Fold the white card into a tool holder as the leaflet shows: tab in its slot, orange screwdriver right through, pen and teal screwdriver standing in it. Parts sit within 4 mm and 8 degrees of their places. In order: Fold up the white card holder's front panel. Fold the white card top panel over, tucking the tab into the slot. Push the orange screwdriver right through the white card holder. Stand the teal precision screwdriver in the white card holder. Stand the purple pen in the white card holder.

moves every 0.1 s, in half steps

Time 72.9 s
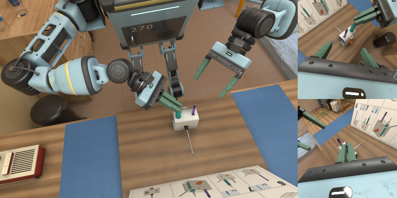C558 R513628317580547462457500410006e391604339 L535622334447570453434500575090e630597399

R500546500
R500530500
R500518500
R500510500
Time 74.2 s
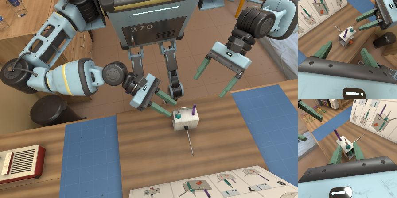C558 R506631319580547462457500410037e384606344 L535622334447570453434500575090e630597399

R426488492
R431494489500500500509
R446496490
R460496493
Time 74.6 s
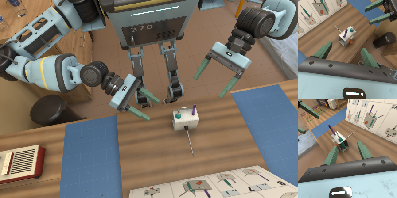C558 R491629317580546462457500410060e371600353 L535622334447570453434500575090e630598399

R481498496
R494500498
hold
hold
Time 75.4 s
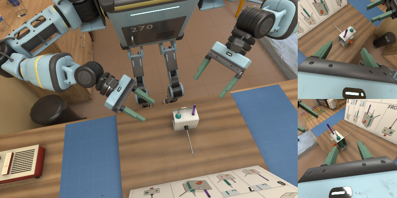C558 R488629317580547462457500410060e369598356 L535622334447570453434500575090e630597399

hold
hold
hold
hold
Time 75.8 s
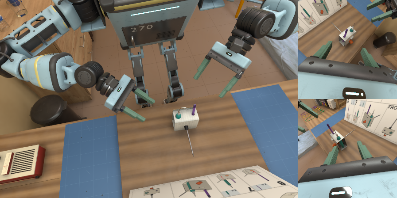C558 R488629317580547462457500410060e369598355 L535622334447570453434500575090e630597399

done
